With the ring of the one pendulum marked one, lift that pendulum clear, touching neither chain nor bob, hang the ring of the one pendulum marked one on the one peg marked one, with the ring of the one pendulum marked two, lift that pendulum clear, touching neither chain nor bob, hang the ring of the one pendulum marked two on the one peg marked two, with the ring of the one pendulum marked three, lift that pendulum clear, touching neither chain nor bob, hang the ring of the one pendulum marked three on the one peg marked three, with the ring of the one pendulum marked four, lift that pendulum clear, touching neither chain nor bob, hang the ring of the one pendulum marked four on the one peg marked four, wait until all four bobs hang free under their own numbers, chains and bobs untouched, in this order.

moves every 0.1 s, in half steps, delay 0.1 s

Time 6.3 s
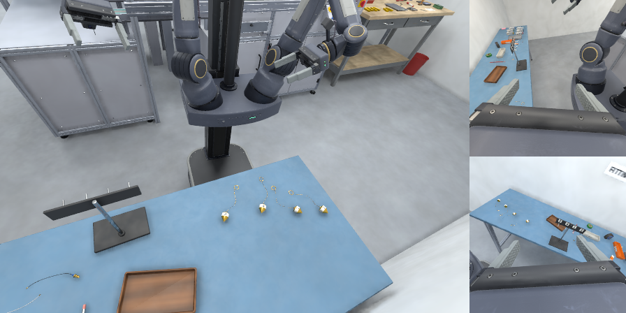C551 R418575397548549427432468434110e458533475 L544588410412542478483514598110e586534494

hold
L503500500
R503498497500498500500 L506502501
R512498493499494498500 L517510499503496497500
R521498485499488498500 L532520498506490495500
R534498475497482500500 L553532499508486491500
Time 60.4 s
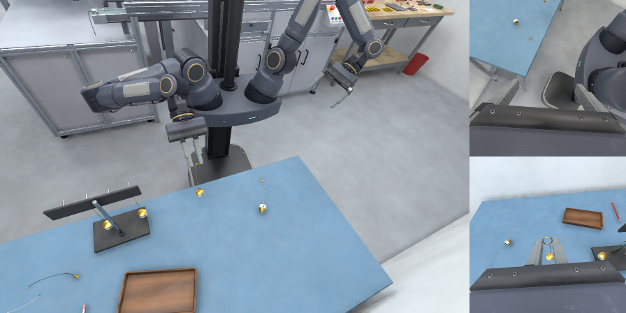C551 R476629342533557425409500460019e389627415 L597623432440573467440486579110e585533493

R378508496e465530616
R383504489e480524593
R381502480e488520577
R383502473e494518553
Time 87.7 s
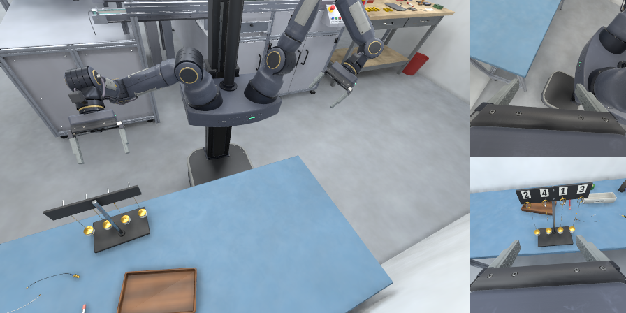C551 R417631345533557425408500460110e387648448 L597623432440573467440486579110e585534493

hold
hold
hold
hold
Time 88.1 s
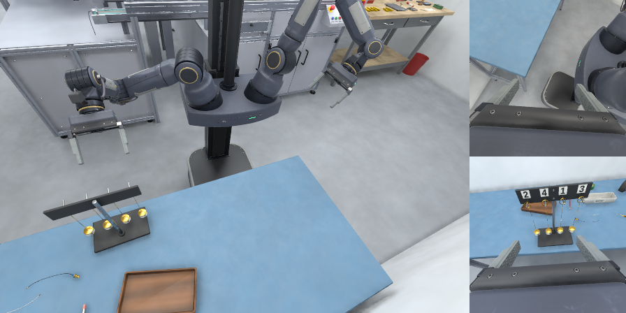C551 R417632345533557425408500460110e387649448 L597623432440573467440486578110e585534493

hold
hold
hold
hold
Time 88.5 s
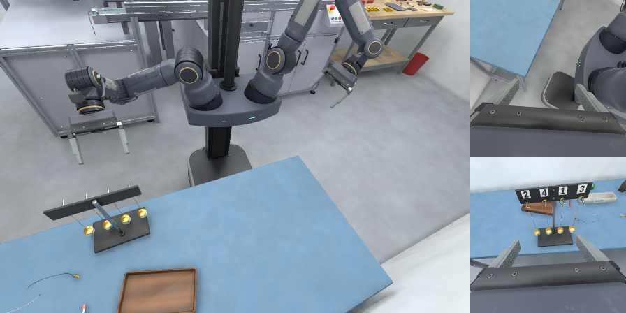C551 R417632345533557425408500460110e387649448 L597623432440573467440486578110e585534493

hold
hold
hold
hold
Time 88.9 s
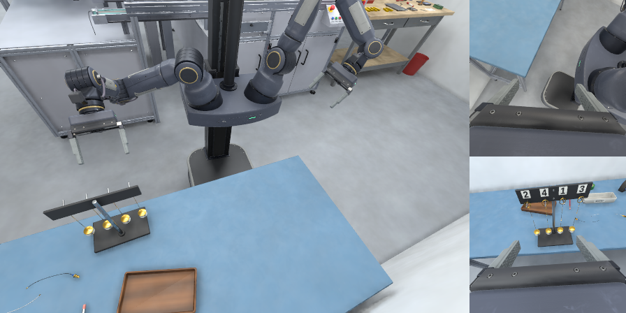C551 R417632345533557425408500460110e387648448 L597623432440573467440486578110e585534493

hold
hold
hold
hold
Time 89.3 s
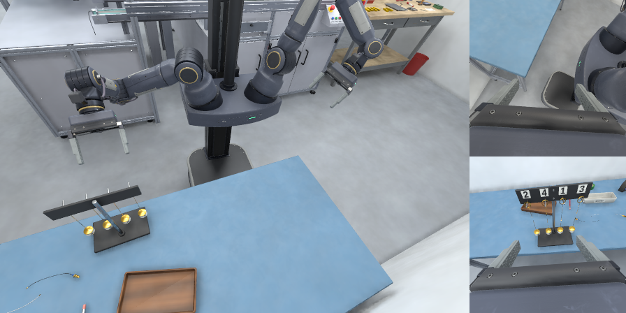C551 R417632345533557425408500460110e387648448 L597623432440573467440486578110e585534493

hold
hold
hold
hold
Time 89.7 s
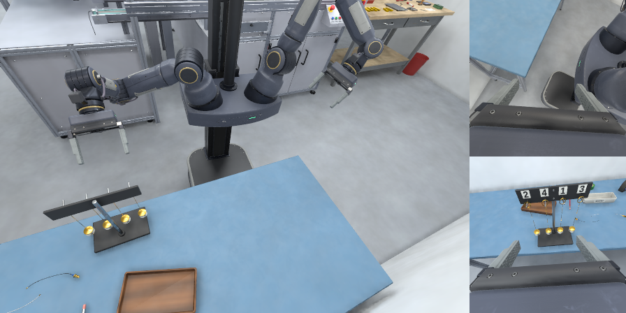C551 R417632345533557425408500460110e387648448 L597623432440573467440486578110e585534493

hold
hold
hold
hold
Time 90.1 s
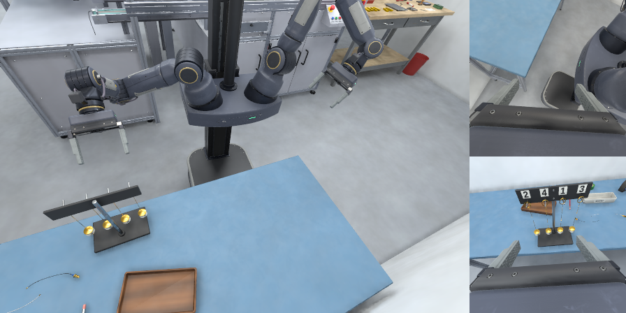C551 R417632345533557425408500460110e387648448 L597623432440573467440486579110e585534493

hold
hold
hold
hold
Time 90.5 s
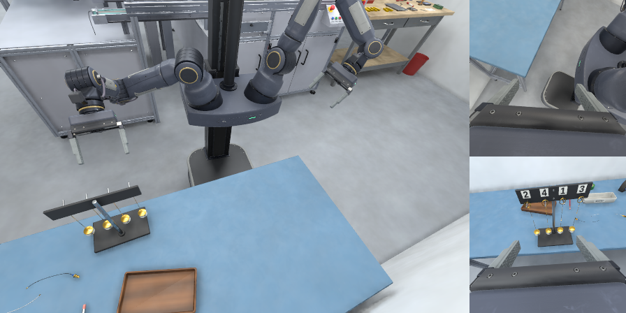C551 R417632345533557425408500460110e387648448 L597623432440573467440486578110e585534493

done
